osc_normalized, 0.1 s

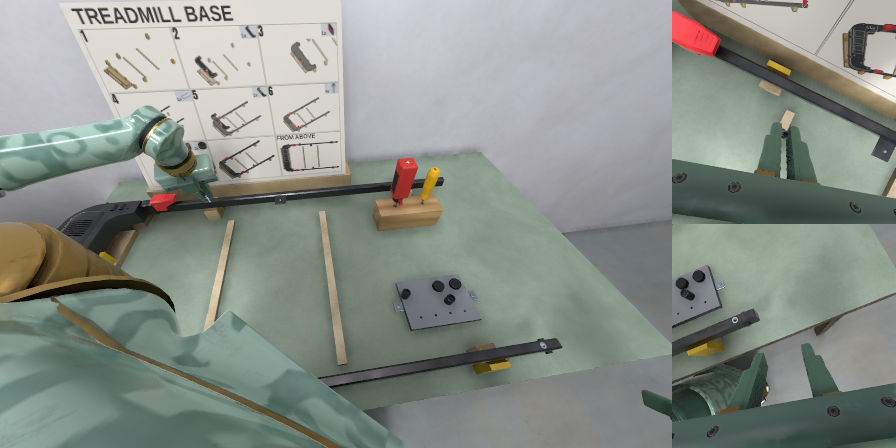R 404 -354 153, 43 25 -87, 51 -86 1, 40. L 336 567 148, 18 23 -96, 79 -61 1, 8. Base. Head 32 50. Camera 146 41 552, 54 34 -77, 53 -85 0

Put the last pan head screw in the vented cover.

[0.000, 0.000, 0.000, 0.000, 0.000, 0.000, 0.27, -0.097, 0.113, -0.002, -0.001, 0.006, 0.106, 1.00, 0.000, 0.000, 0.000, 0.000, 0.000]
